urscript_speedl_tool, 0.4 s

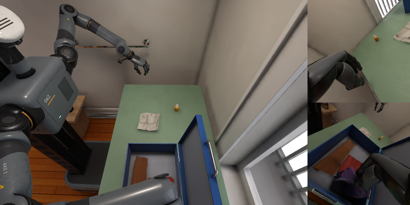R 18 679 80, -1 97 -25, 4 25 97, 0, tips 16 33 123, 24 49 124, 6 51 124, -13 48 121. L -95 683 873, 13 99 3, -97 12 21, 22, tips 17 -27 123, 25 -66 125, 6 -66 125, -14 -66 121. Base. Camera 825, -2 76 65, 100 2 0

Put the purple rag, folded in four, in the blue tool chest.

speedl(in_tool([0.002, 0.046, 0.031, 0.23, -0.01, 0.01]), a=5) # right
rq_move(254) # right
set_thumb([0.000, 0.000, 0.000]) # right
set_index([0.000, 0.000, 0.000]) # right
set_middle([0.000, 0.000, 0.000]) # right
set_ring([0.000, 0.000, 0.000]) # right
speedl(in_tool([0.000, 0.000, 0.000, 0.00, 0.00, 0.00]), a=5) # left
rq_move(195) # left
set_thumb([0.000, 0.000, 0.000]) # left
set_index([0.000, 0.000, 0.000]) # left
set_middle([0.000, 0.000, 0.000]) # left
set_ring([0.000, 0.000, 0.000]) # left
set_base([0.000, 0.000, 0.000])
